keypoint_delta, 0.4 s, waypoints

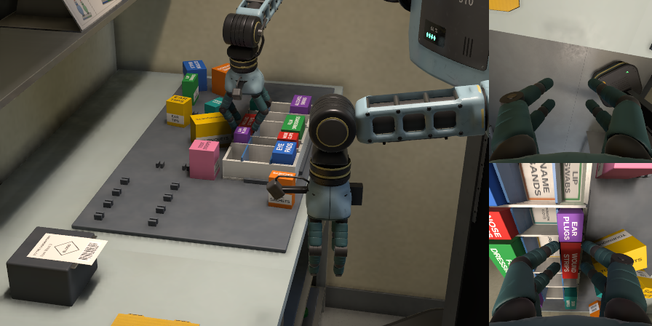R 6 719 1659, 4 99 15, -98 1 19, 31, tips 19 -23 132, 19 24 132, -19 23 131, -19 -24 131. L 126 676 1040, 0 100 0, 6 0 100, 49, tips 19 32 131, 19 -32 131, -19 -32 131, -19 32 131. Base. Camera 810, 0 45 89, 100 0 0

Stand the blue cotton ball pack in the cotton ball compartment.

R459469553503503467499503495t500496500i500502499m500504500r500498500 L500500500t500500500i500500500m500500500r500500500 B500500500
